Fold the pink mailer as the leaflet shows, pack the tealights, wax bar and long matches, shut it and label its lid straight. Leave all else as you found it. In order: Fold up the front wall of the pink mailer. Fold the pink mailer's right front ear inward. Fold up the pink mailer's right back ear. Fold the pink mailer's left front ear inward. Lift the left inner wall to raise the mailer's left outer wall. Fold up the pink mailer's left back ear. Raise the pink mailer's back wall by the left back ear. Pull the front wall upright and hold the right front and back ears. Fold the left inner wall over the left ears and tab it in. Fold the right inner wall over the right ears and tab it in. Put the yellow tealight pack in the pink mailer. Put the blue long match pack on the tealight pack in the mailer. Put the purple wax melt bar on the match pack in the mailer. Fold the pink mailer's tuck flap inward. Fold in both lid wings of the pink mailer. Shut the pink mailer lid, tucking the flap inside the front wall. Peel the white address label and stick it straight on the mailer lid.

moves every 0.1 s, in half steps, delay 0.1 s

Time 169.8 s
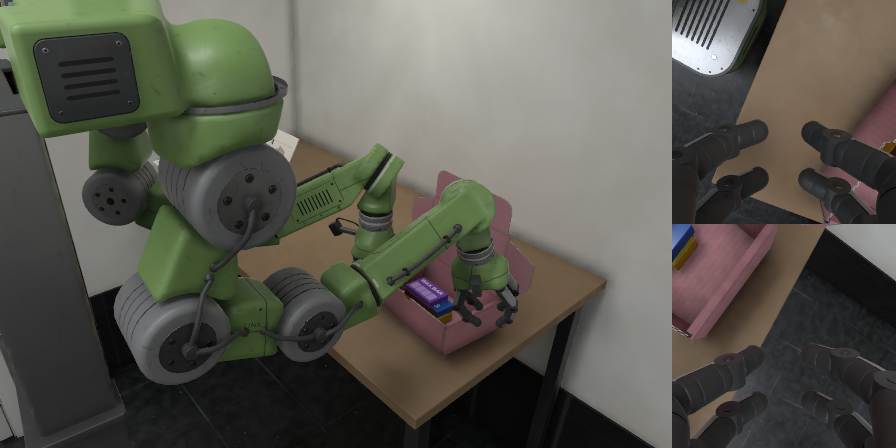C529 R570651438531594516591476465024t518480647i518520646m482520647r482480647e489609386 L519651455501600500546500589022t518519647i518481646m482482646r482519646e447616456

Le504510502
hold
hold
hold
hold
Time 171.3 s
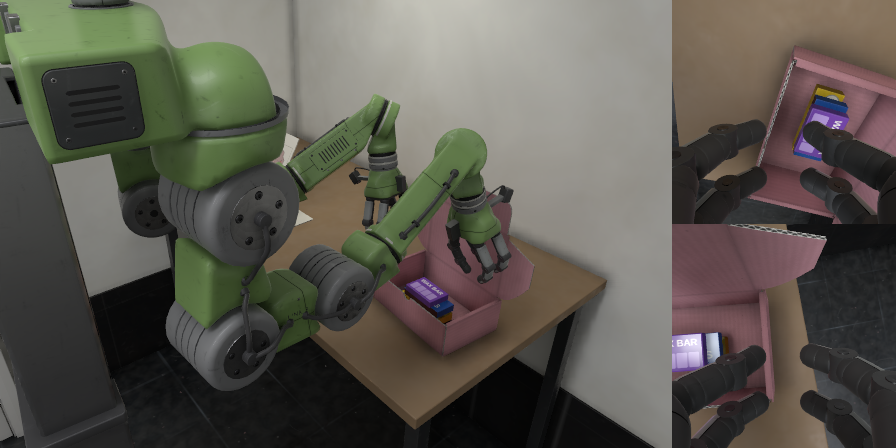C529 R569635457529595513545498411022t518481647i518519646m482519647r482481647e498607399 L531641497513598483568504574024t518520647i518480646m482480646r482520646e457609475

R495458540514546509500 L525470593492516490500
R495456540514546509500 L524468592492516490500
R496458538514546509500 L523468592492516490500
R496458538514546509500 L527470590492516488500
R497460536512542508500 L540478576492514488500
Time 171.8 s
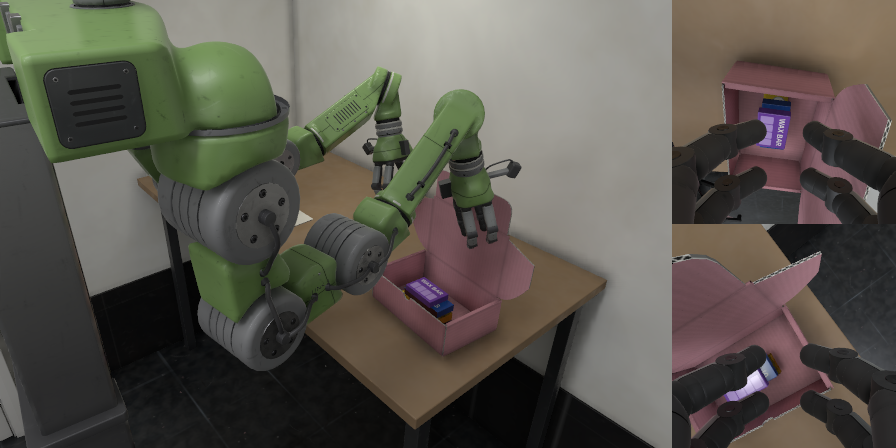C529 R568624468527596512502512401022t518481647i518519646m482519647r482481647e504599409 L539633523518594471579504561024t518520647i518480646m482480646r482520646e467597494

R496462533510540507500 L555486558493512490500
R497464531512540508500 L546492534496510494500
R497462534514544509500 L521494512500504496500
R498460537514546509500
R502462538512546508500 L496498494
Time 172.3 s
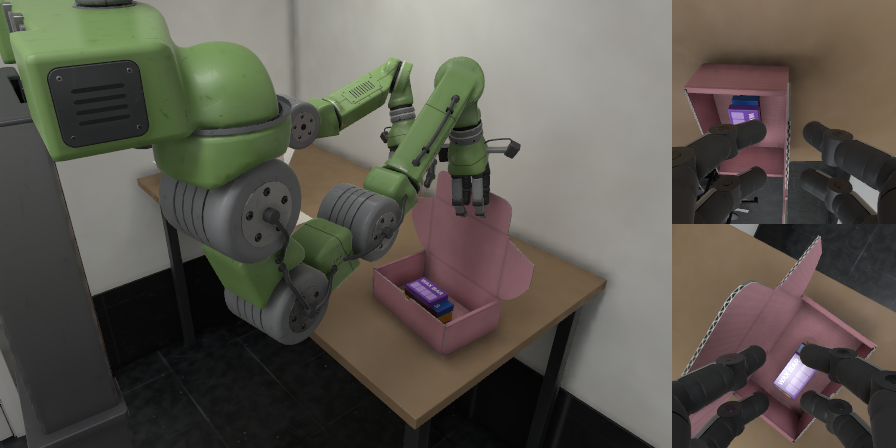C529 R568614479524596512461521410022t518481647i518519646m482519647r482481647e508591418 L548630535520591464584502554024t518520647i518480646m482480646r482520646e477583507

R508472541514546509500
R517480545514546509500
R523486546515544507500
R526488545515544507500
R519490531511534505500
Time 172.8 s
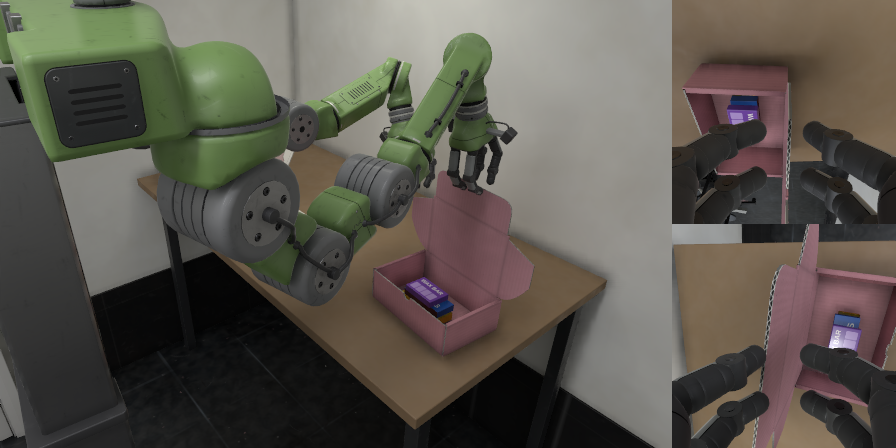C529 R572608491522597513426525438022t518481647i518519646m482519647r482481647e515584428 L548630535521591465584502554024t518520647i518480646m482480646r482520646e476584507

R508494512505516503500
hold
hold
hold
hold
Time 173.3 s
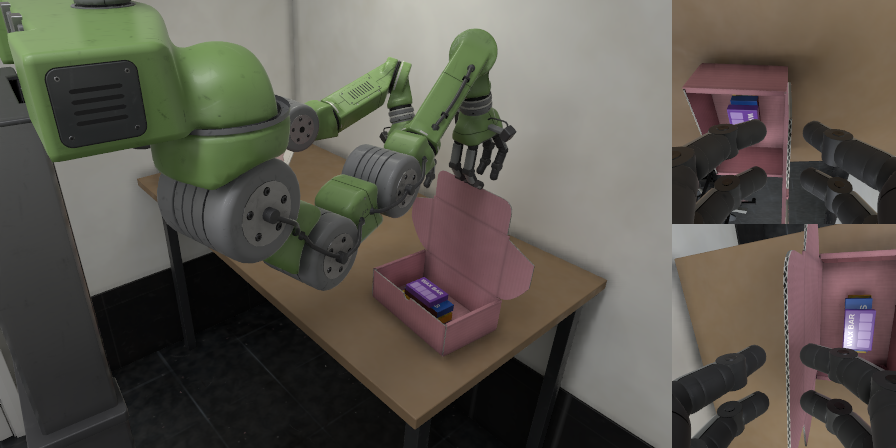C529 R574607495521597514419525448022t518481647i518519646m482519647r482481647e517581432 L548630535521591465584501554024t518520647i518480646m482480646r482520646e476584507

R500500496
R501500494 L498498495
hold
hold
R498502495
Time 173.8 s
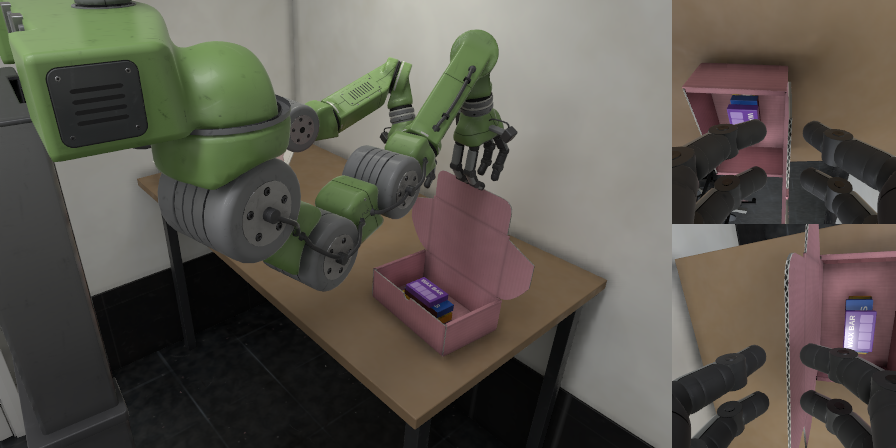C529 R574607494521597514419526448022t518481647i518519646m482519647r482481647e518582431 L548630534521591465584502554024t518520647i518480646m482480646r482520646e476584506

R502520496
R505536498t500503500i500498500m500497500r500503500
R503538497t500505500i500496500m500495500r500505500
R499528497t500505500i500495500m500495500r500505500
R499514497t500505500i500495500m500495500r500505500
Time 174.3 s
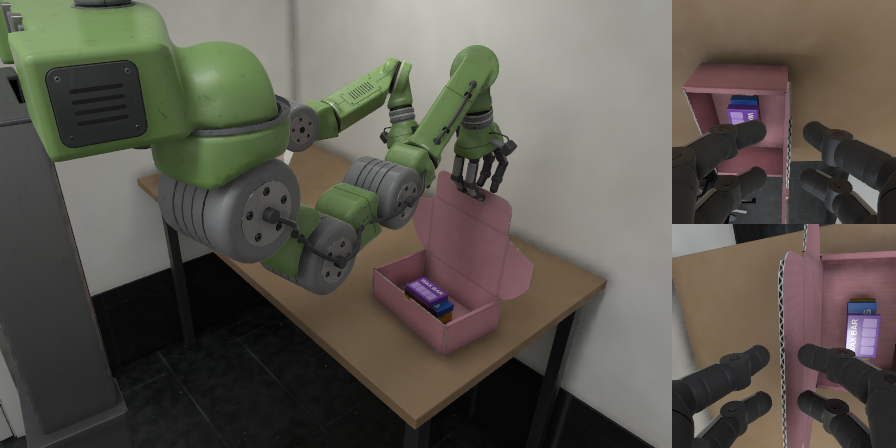C529 R575615494521597514419525448016t518484647i518517646m482516647r482484647e518586431 L548630534521591465584502554024t518520647i518480646m482480646r482520646e476584507

R497504497t500505500i500495500m500495500r500505500
Rt500505500i500495500m500495500r500505500
Rt500505500i500495500m500494500r500506500
Rt500505500i500495500m500494500r500506500
R495500496502500496500t500505500i500495500m500494500r500506500
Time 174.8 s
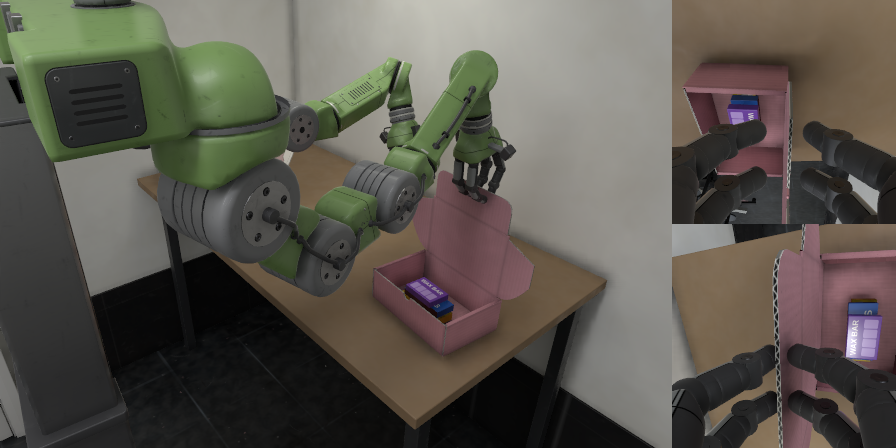C529 R575616494522597514419526448002t518491647i518510647m482509647r482491647e517588431 L548630534521591465584502554024t518520647i518480646m482480646r482520646e476584506

R480502486508500488500t500504498i500495498m500493497r500506497 L498498495
R462504473515500478500t500512493i500483491m500482490r500518490
R453510467517500473500t500519488i500473483m500471482r500528482
R455514468519500469500t500522487i500471482m500469480r500531480
R458520472520500467500m500470481
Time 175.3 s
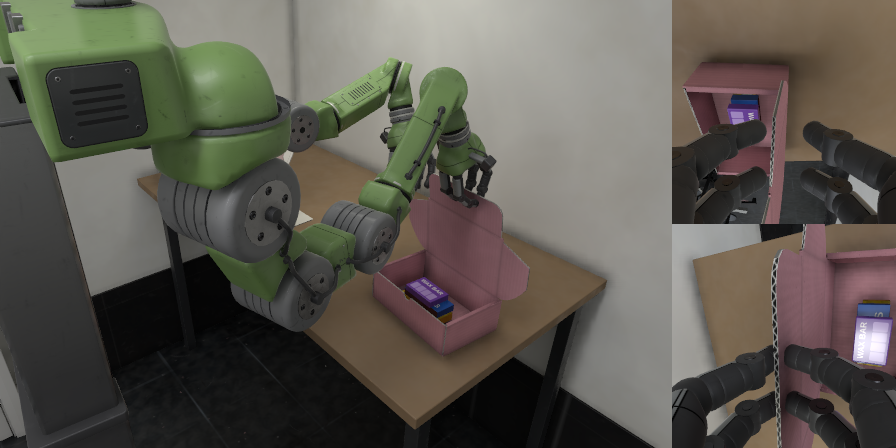C529 R568617490538589524425545452000t518493646i518507645m482507646r482493646e508601424 L548630534521591465584502554024t518520647i518480646m482480646r482520646e476584506

R463526474522500466500
R467536476524500463500m500471482
R471546478525500461500i500473484
R477556483526500459500i500472483m500471482
R486562487526500459500
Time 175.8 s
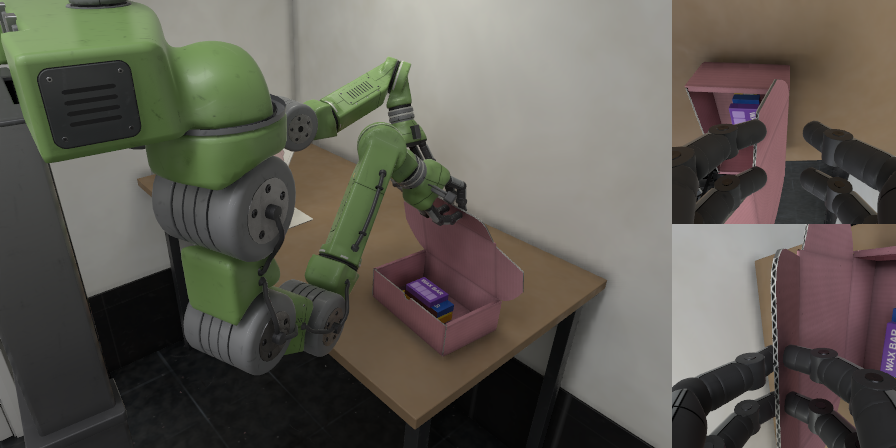C529 R559621484566562542448578466000t518493646i518506645m482506645r482493646e490626406 L548630534521591465584501554024t518520647i518480646m482480646r482520646e477584507

R496560494526500463500
R503554497522500466500
R507544503515500476500t500519490i500470481m500469480r500529483
R513532506511500485500
R516522508506500492500i500469479m500468478r500528483
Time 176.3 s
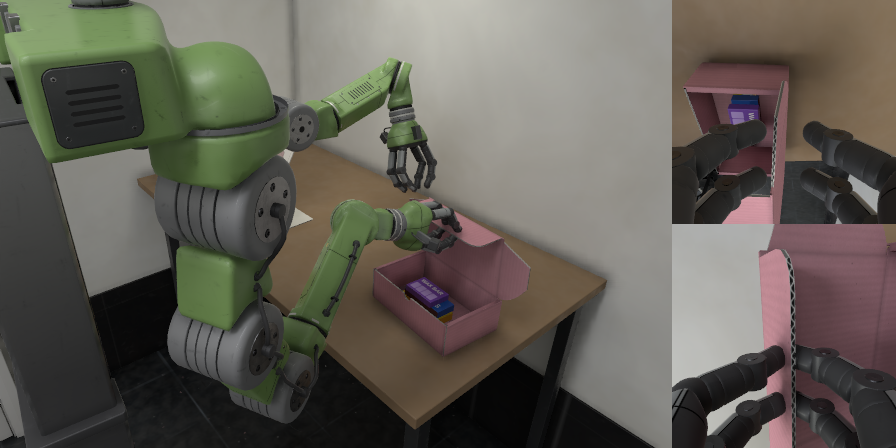C529 R559632484580531551474595483000t518495645i518508646m482507647r482494645e478640387 L548630534521591465584502554024t518520647i518480646m482480646r482520646e477584507

R513514506500500500500 L498500499
R503488497487500518500
R493462492474500537500t500514493i500475486m500475486r500522489
R497458497476500537500t500505498i500491496m500491496r500508497
R505466504483500527500t500499500i500501500m500501500r500499500
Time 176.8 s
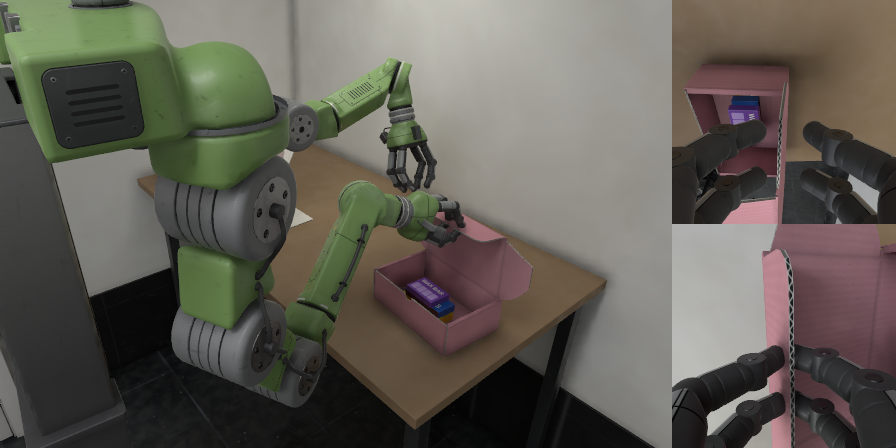C529 R560628484575545548462589475000t518495645i518508646m482507647r482494645e481637392 L548630534521591465584502554024t518520647i518480646m482480646r482520646e477584507

R512472508485500522500t500499500m500501500r500499500
R512474508486500520500t500498500i500502500m500502500r500498500
R513472506488500521500t500498500i500502500r500498500
R507470503488500521500t500494500i500506500m500507500r500494500
R490462493487500518500t500490500i500508499m500509499r500490500
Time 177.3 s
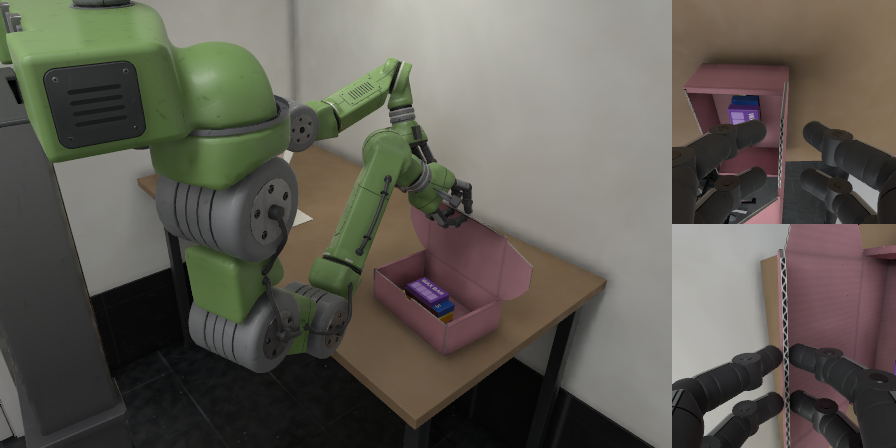C529 R563621486563566541445576465004t518491646i518511647m482510647r482491646e491627406 L548630534521591465584502554024t518520647i518480646m482480646r482520646e477584506

R475460482488500516500t500491501i500507500r500491501
R478474485495500511500
R490490493497500505500m500502500
R499498497499500502500
Ri500501500r500499500
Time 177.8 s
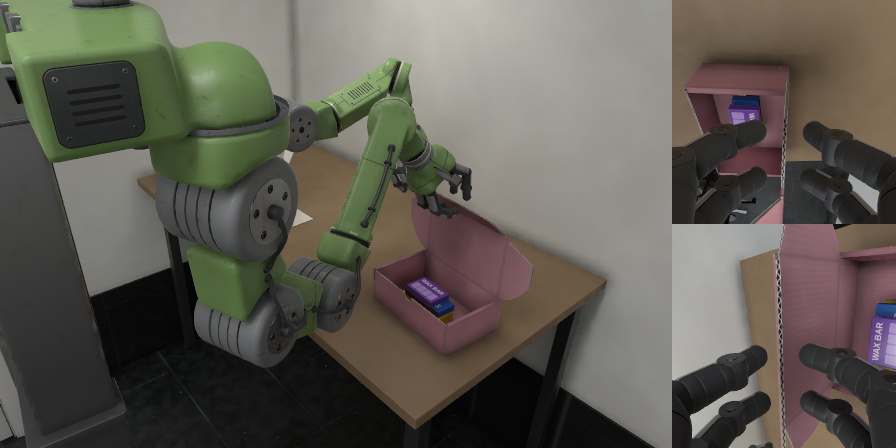C529 R559615484556574536438567459021t518482646i518518647m482519646r482482647e494620412 L548630534521591465584502554024t518520647i518480646m482480646r482520646e476584506

R506498492499500502500t500498500i500502500m500501500r500498500
R525490461499496517500
R547482431498494532500
R558478417498492539500
R563482417499492541500
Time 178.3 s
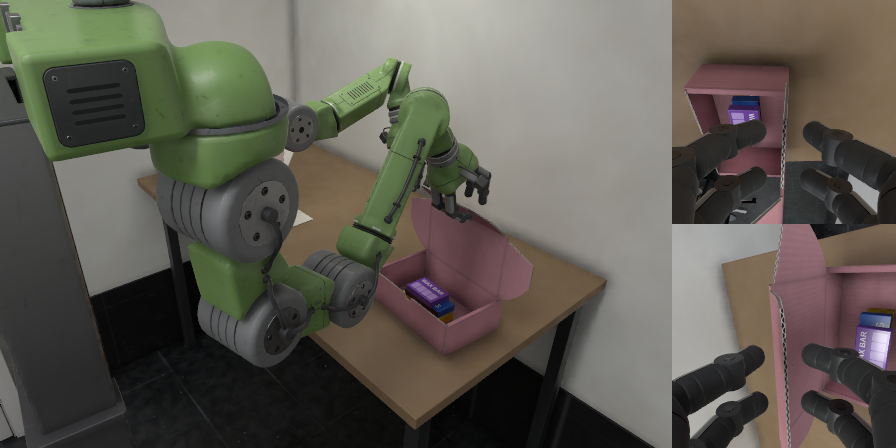C529 R566613475542583537429556457024t518480646i518520647m482520646r482480647e501616410 L548630534521591465584502554024t518520647i518480646m482480646r482520646e476584506

R567498427498492543500
R572516445497490545500
R573540470497490545500
R570560491498492543500
R568570501497492540500
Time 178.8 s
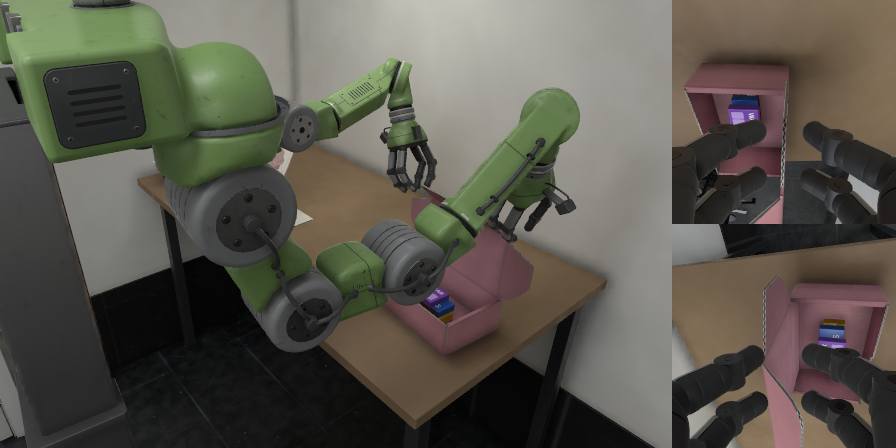C529 R585619461501593537417521449024t518480646i518520647m482520646r482480647e523600405 L548630534521591465584501554024t518520647i518480646m482480646r482520646e476584506

R564568505497494534500
R538542504500498520500
hold
R494502499501500498500
hold
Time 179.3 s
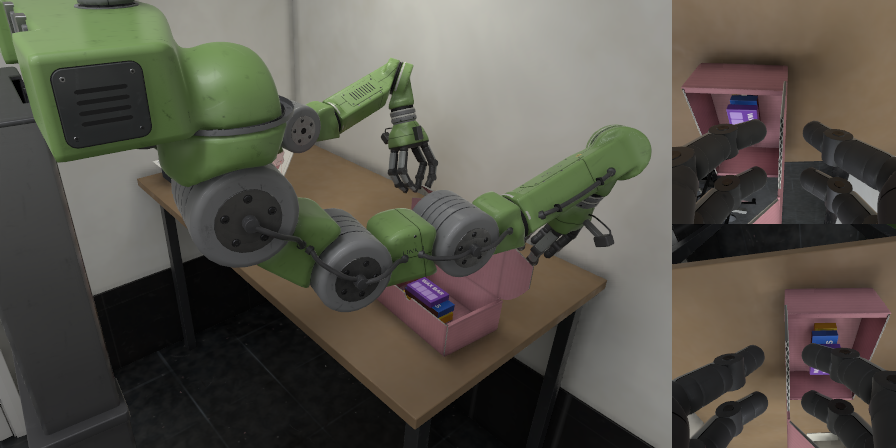C529 R595630462479591535416502445025t518480646i518520647m482520646r482480647e540589407 L549630534521591465584502554024t518520647i518480646m482480646r482520646e476584506

R496502500 L495500496
R491524509 L501524487502500496500
R487548518t500502500i500497500m500498500r500502500 L508548477505500494500t500497500i500502500m500502500r500498500
R485554519t500505500i500495500m500495500r500505500 L509552476503500493500t500495500i500505500m500504500r500496500
R486542516i500495500 L509542480t500495500m500504500r500496500
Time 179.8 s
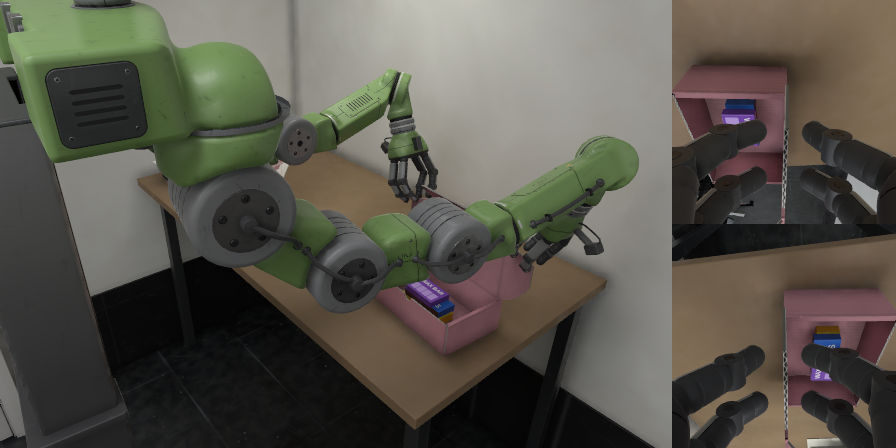C529 R593637464479591535416502445022t518481646i518519647m482519646r482481647e538593407 L550637531523591467584498554022t518518647i518481646m482481646r482519646e475590504

R490524507t500505500i500495500m500495500r500505500 L503524488t500495500i500505500m500504500r500496500
Rt500505500i500495500m500495500r500505500 L498506495t500495500i500505500m500504500r500496500
R496498498t500505500i500495500m500495500r500505500 Lt500495500i500505500m500504500r500496500
Rt500505500i500494500m500495500r500505500 Lt500495500i500505500m500504500r500495500
Rt500505500i500494500m500495500r500505500 Lt500495500i500505500m500505500r500495500
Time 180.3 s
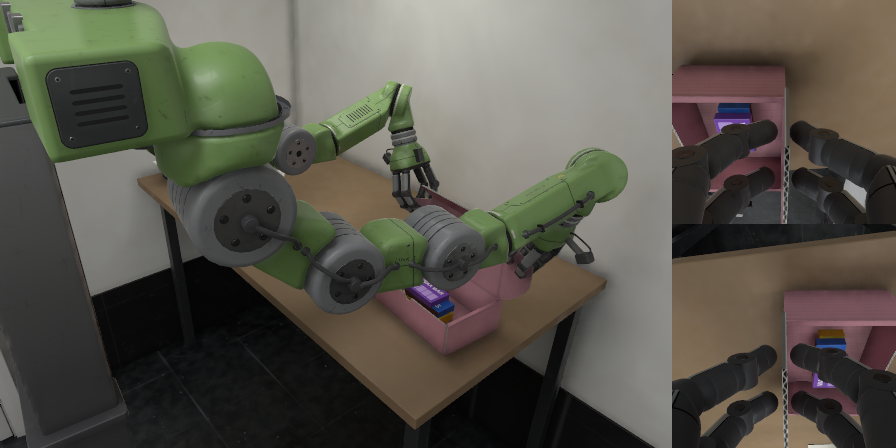C529 R592642466480591535416503445007t518489646i518512647m482512647r482488647e537596408 L551641529525591467584497554006t518510647i518488647m482487646r482513646e475595502

R496500498500504500500t500505500i500494500m500495500r500505500 L496498498500496500500t500495500i500505500r500495500
R492500494502520501500t500505500i500495500m500495500r500505500 L490500493498480499500t500499500i500505500m500505500r500495500
R483502490506536501500t500503499i500494498m500495498r500505498 L484504488497464497500i500500499m500505500r500495500
R476504489508546502500t500512494i500482491m500483491r500516492 L479504484496454494500i500500499m500505500r500499500
R475504488508548502500t500520488i500472482m500472482r500526483 L480504482495452491500t500489495i500511495m500510495r500490495
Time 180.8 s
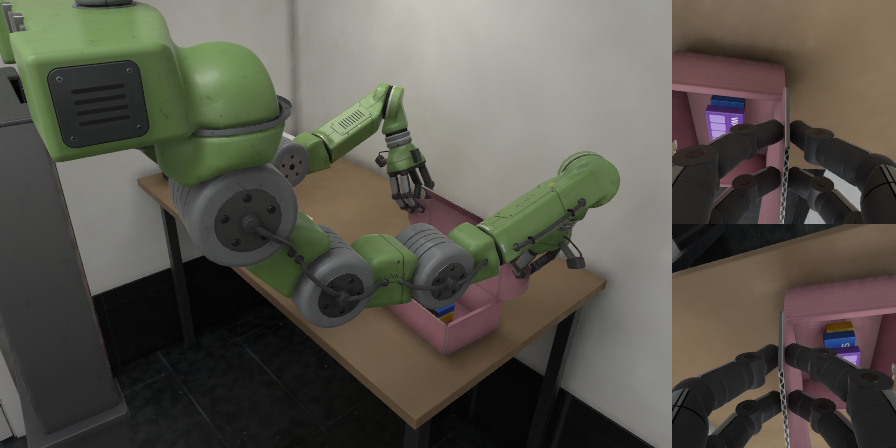C529 R591642465487590541408504462000t518492647i518507647m482509647r482493647e533602406 L549642528532590471572496569001t518509648i518492647m482491647r482508647e471601500

R475504493508548502500t500523486i500470480m500468479r500528481 L482504481495452491500t500481490i500523488m500521487r500479488
R478502496511548501500i500471481m500469480r500527482 L487504481494452493500t500474485i500531481m500531479r500470480
R477502498511548501500t500521487i500472482r500527483 L490502480494452493500t500475486i500529482m500531480r500472482
R477502498511548501500 L490502478495452491500r500473483
R476502500511548501500 L491502476496452489500t500476487
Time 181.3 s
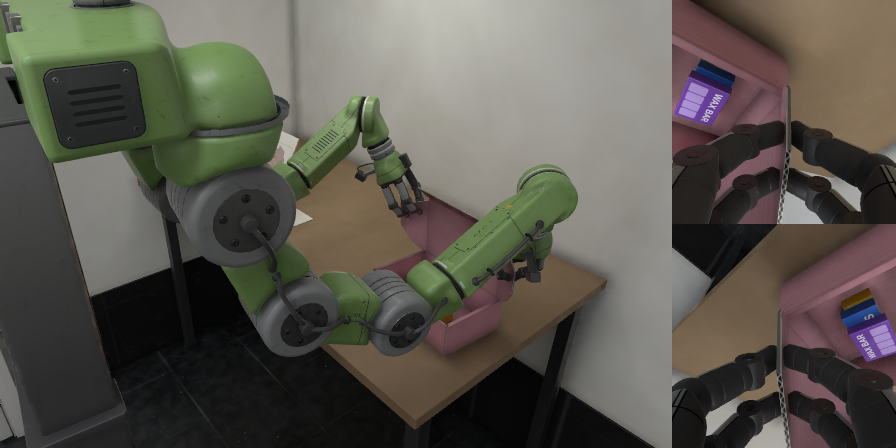C529 R585642464508587549400505506000t518493646i518505646m482508646r482495646e520619400 L546642524548587487534495594000t518507646i518495645m482492646r482505645e460617490

R477502503512548499500 L493502477496452489500
R478500505512548499500 L496500476496452489500
R477500507512548499500 L497500477499454488500
R478500510512548499500 L497502477499454488500
R478502510512548497500 L500502476497452488500
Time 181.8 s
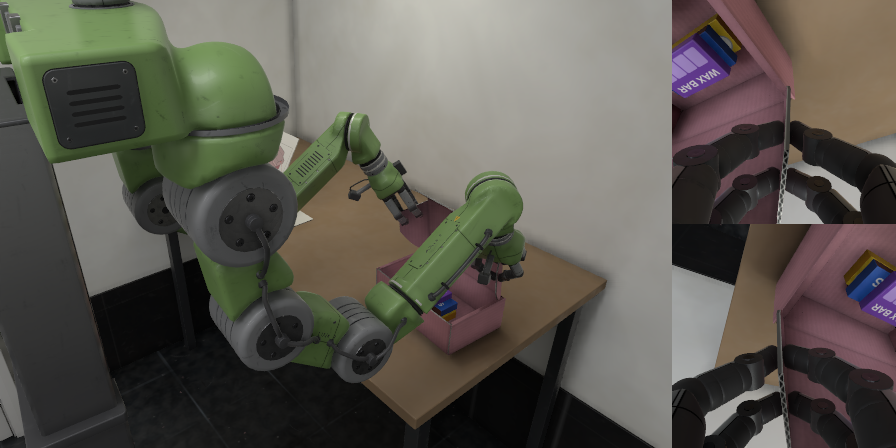C529 R580643465532582548414504550000t518493646i518505646m482507646r482495646e506628397 L545643519557582510490495599000t518507646i518495645m482492646r482505645e451627478

R480502510511546496500 L504502478499452488500
R481500513511546496500 L504502478499452488500
R482500516509548495500 L506500477499452488500
R483502514510546493500 L506502478501456489500
R477510503513530486500 L493512477508472484500
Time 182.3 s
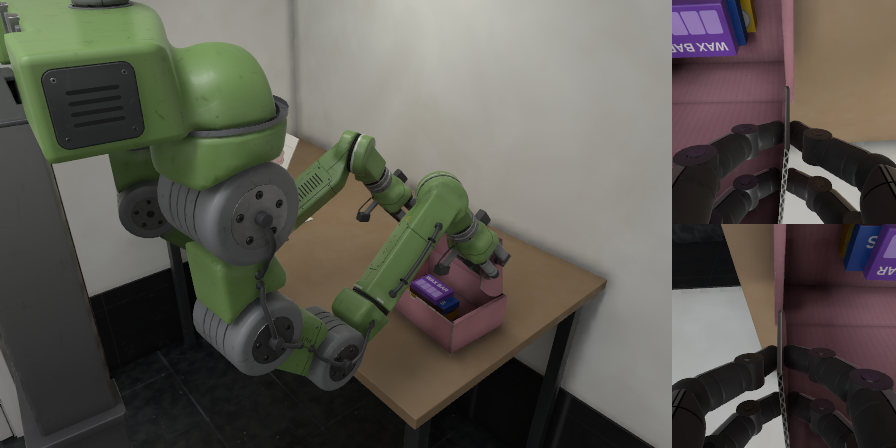C529 R576643467554577536444501583000t518493646i518505646m482507646r482494646e496633397 L546643514555576534447500585000t518507646i518495645m482493646r482506645e448631469

R470520488516510479500 L478520477514490475500
R466524482519500473500 L469524477517498473500
R467526480520498472500 L469526477518500471500
R471530482518500471500 L473530481518502471500
R476532485517500473500 L477534483519502473500
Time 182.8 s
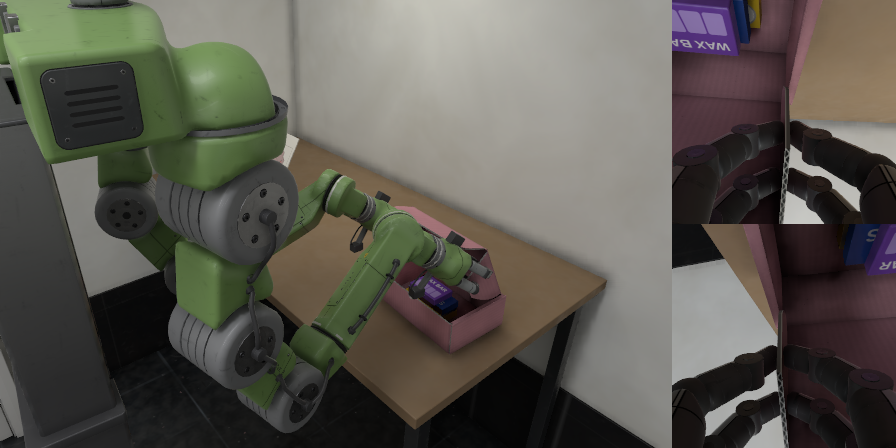C529 R569648464571557541451497587000t518493646i518505646m482507646r482494646e481641385 L540648509566557548440503580000t518507647i518494645m482493646r482506645e431639461

R479534488517498473500 L478534485519500473500
R479534488517498473500 L480536486517500473500
R484522491511500481500 L488524488511502481500
R493508497i500473483
hold
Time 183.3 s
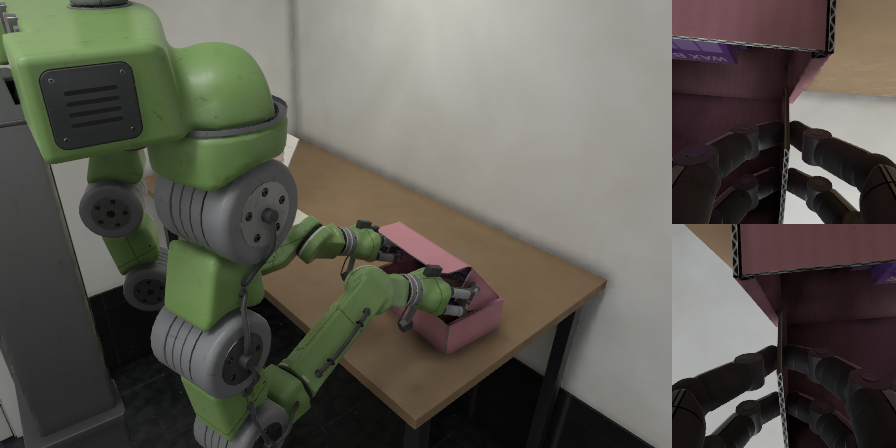C529 R565655461580536547451496587000t518493646i518505646m482507646r482494646e469644371 L536655506576536554441505580000t518507647i518494645m482493646r482506645e414643456

hold
R499500502500498500500 L499500497
Lt500487494i500518491m500518491r500484492
Lt500499499i500502499m500502499r500498499
Lt500501500i500499500m500499500r500501500
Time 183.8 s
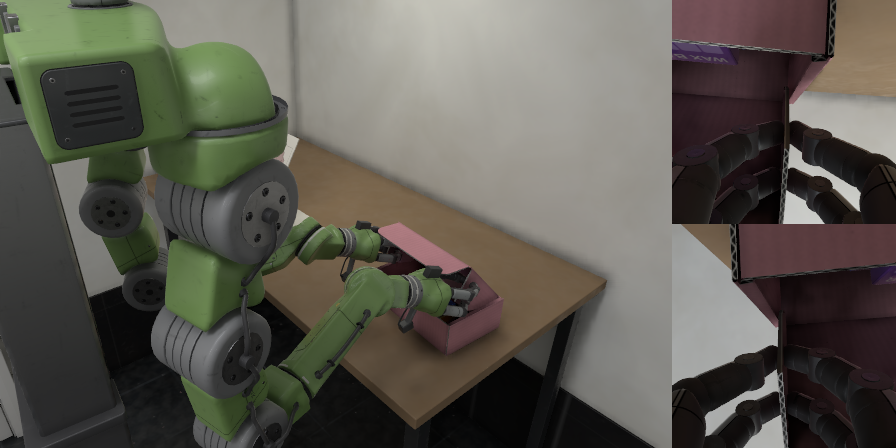C529 R565655462580536548450495587000t518493646i518505646m482507646r482494646e469644371 L536655506576536554441505580000t518507647i518494646m482493646r482506646e413643456

Lt500501500i500499500m500498500r500501500
Lt500501500i500498500m500498500r500501500
Lt500501499i500498500m500497500r500501499
Lt500507499i500492500m500492500r500507499
Lt500509499i500491501m500492500r500510500
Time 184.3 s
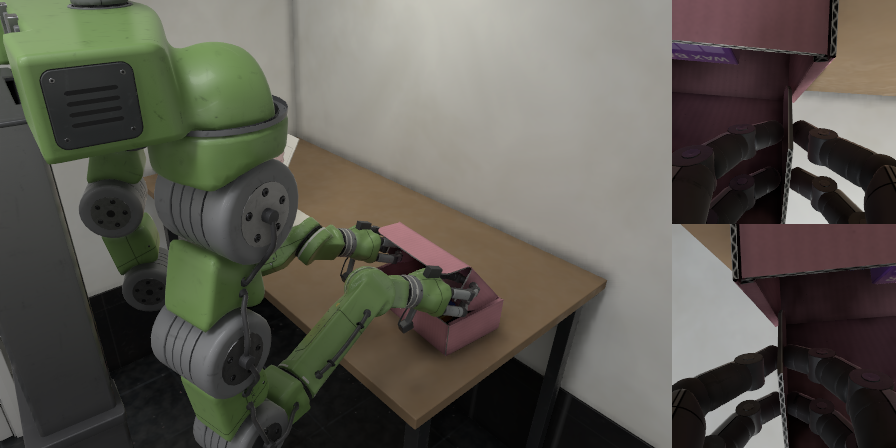C529 R565655462580536548450495586000t518493646i518505646m482507646r482494646e469644371 L536655506576536554441505581004t518511647i518491646m482490646r482510646e413643456

Lt500509499r500510500
Lt500504499i500495500r500504500
Lt500499500
Lr500499500
L490494493i500499500
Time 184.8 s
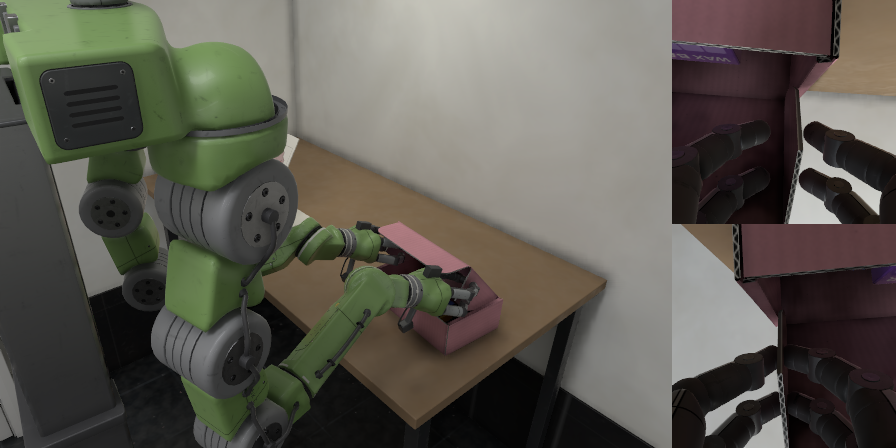C529 R565655462580536548450496586000t518493646i518505646m482507646r482494646e469644371 L536655506576536554441505581021t518519646i518483646m482482646r482519646e413643456

L473484483499500502500
L458474472497500505500
L450470466493500510500
L450468466489500515500
L452466467486502520500
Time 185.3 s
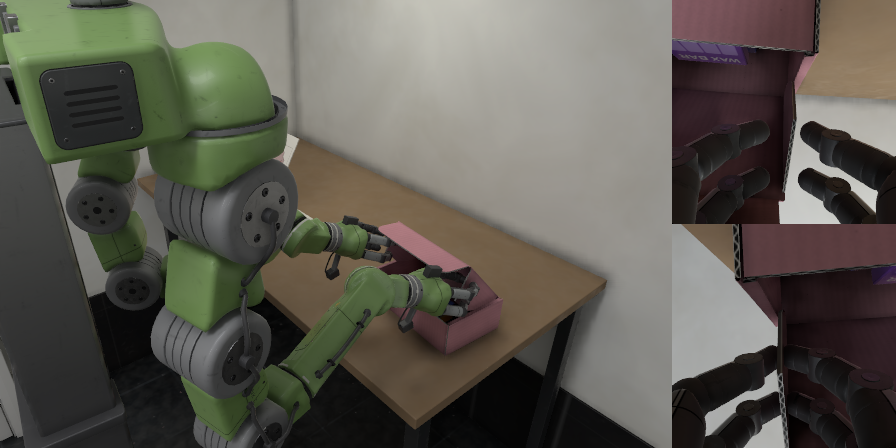C529 R565655462580536548450496586000t518493646i518505646m482507646r482494646e469644371 L526650500574542552441504581020t518518646i518482646m482482646r482518646e407642455

L449474481494502523500
L442490511512502526500
Rt501522488i500473484 L446502532528506530500
L458504538532516537500
L472500538531524543500
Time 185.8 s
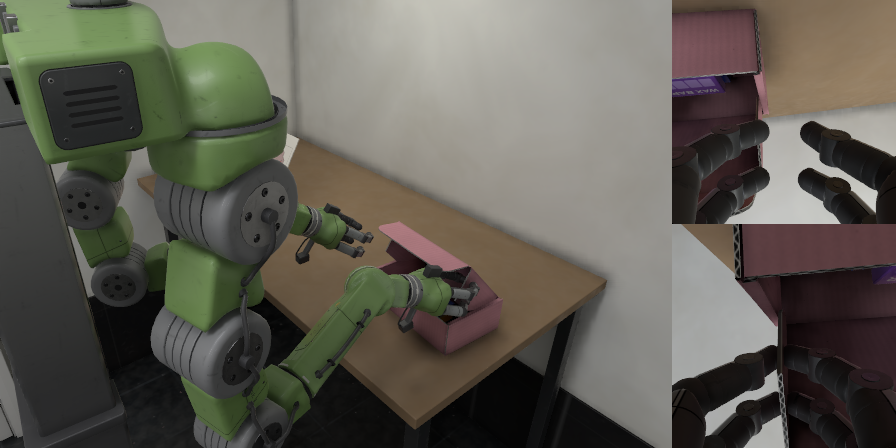C529 R565655462580537548450496586000t518493646i518505646m482507646r482494646e469644371 L512647501564555554446483582020t518518646i518482646m482482646r482518646e401639454

L478498538532526546500
L480498539531526547500
L481500537531526547500
L495502535533532544500t500506500i500494500m500494500r500506500
L529508533534542536500t500511500i500488500m500488500r500511500
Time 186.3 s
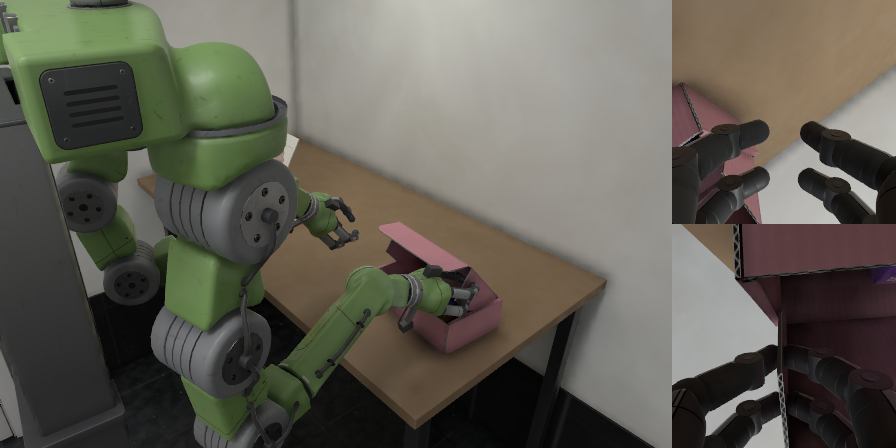C529 R565655462580537548450496586000t519493646i518505646m482507646r482494646e469644371 L507647512553564556484443580020t518518646i518482646m482482646r482518646e406637453

L556512532534550531500t500516500i500484500m500483500r500516500
L565514530533552528500t500517500i500482500m500481500r500518500
L565514530533554528500t500518500i500481500m500481500r500519500
L565512530533554528500t500518500i500481500m500481500r500519500
L566512528533556528500t500516500i500483500m500483500r500517500
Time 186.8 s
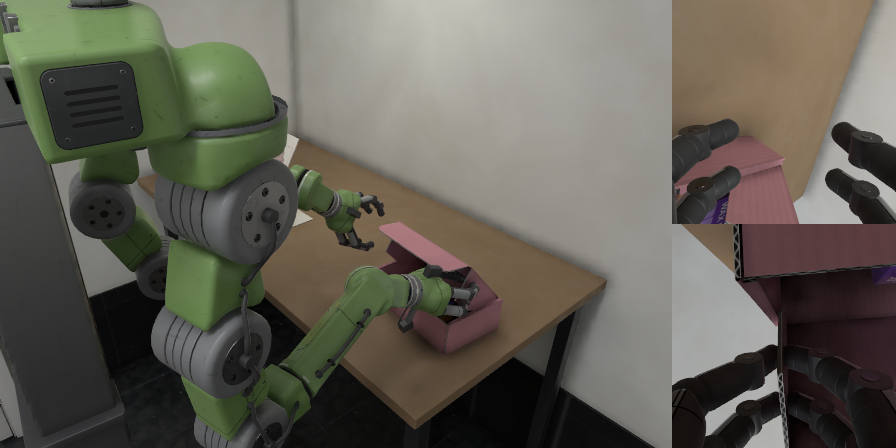C529 R565655462580537548450496586000t519493646i518505646m482507646r482494646e469644371 L522651521559564550537424553068t518542647i518459646m482458647r482541646e419638457

L564514528533556528500
L565514526533554528500r500506500
L567514527531554528500
L569514527530554529500
L568514525532554530500
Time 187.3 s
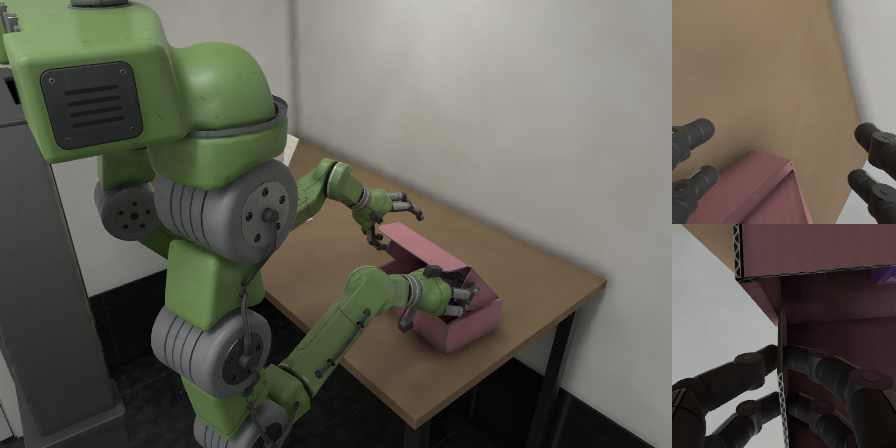C529 R565655462580537548450496586000t519493646i518505646m482507646r482494646e469644371 L541656528563568538573431501094t518555647i518445646m482445647r482555646e435635467

L568518520533556528500
L567522513533556528500
L566524506533554528500
L566528500531554528500
L561534491531554528500
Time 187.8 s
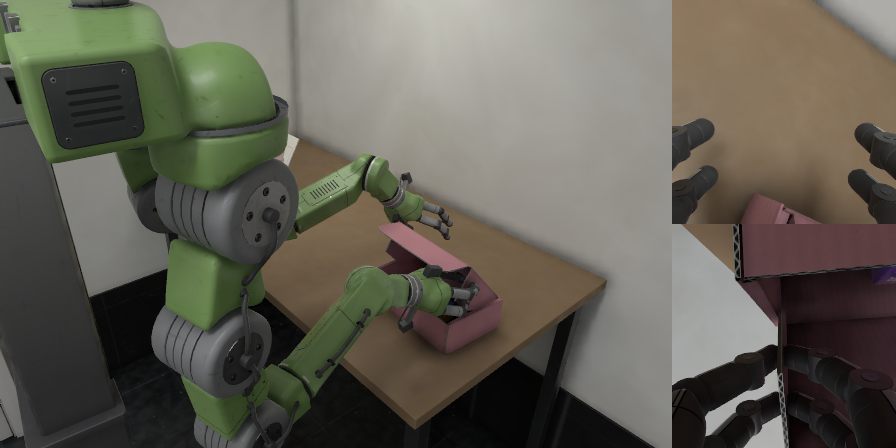C529 R565655462580537548450496586000t519493646i518505646m482507646r482494646e469644371 L560662533560575528574462445094t518555647i518445646m482445647r482555647e454627477

L552540478532554530500
Ri500474485m500469480 L530538468528546526500
L496524465517530515500
L478512470508514506500
L483502484
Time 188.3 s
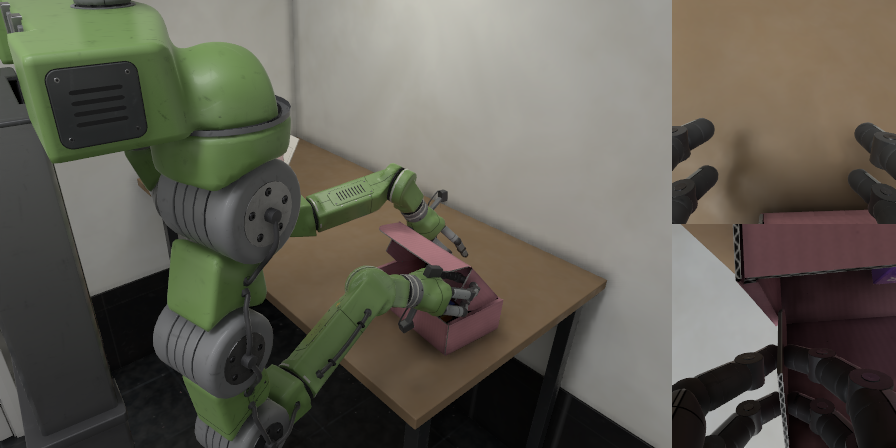C529 R565656462580537548450496586000t519493646i518505646m482507646r482494646e469644371 L567671526553582524551492414094t518555647i518445646m482445647r482555647e464622479

L494500495502502501500
hold
L501500498500500500500
Rt500513494i500485493m500482490r500516492 Lr500501500
Rt500501499i500498499m500498499r500502499
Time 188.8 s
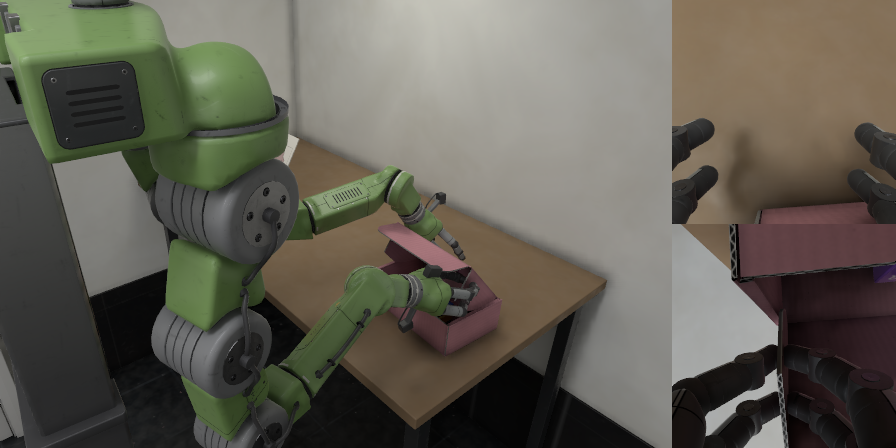C529 R565655462580537548450496586000t519493646i518505646m482507646r482494646e469644371 L566672525553582524550493414094t518555647i518445646m482445647r482555647e463623478

Rt500499500i500501500m500501500r500499500
Rt500499500i500501500m500501500r500499500 Lr500501500
Rt500499500i500502500m500501500r500499500
Rt500498500i500502500m500502500r500498500 Lr500502500
Rt500492500i500510500m500508500r500491500
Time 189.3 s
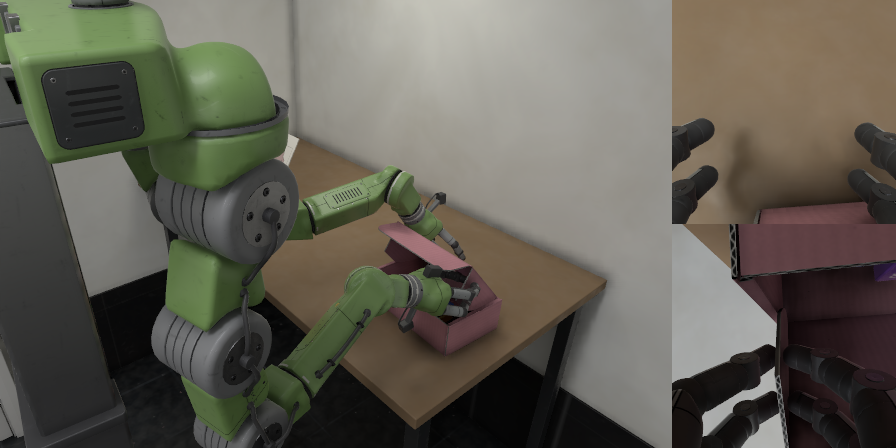C529 R565655462580536548450496586002t518489646i518508646m482510647r482491647e469644371 L566672525553582524550493414094t518555647i518445646m482445647r482555647e463623478

Rt500490500r500491500
Rt500491500
Rt500498500m500503500
Rt500502500
Ri500501500m500501500 Lr500500499
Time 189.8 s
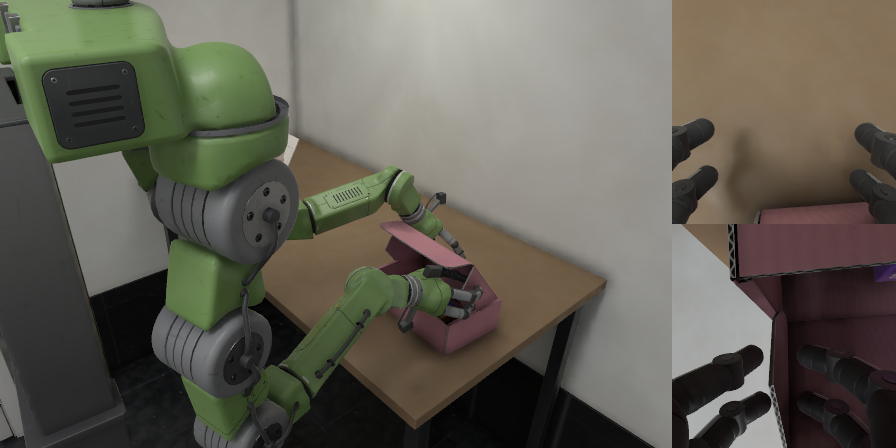C529 R565655462580536548450496586021t518480647i518517646m482517647r482482647e469644371 L566671525552582524550493414094t518555647i518445646m482445647r482556647e463623478

R490494493
R471484482499500502500
R455474473497500505500
R448468469493500510500
R448468469491500516500
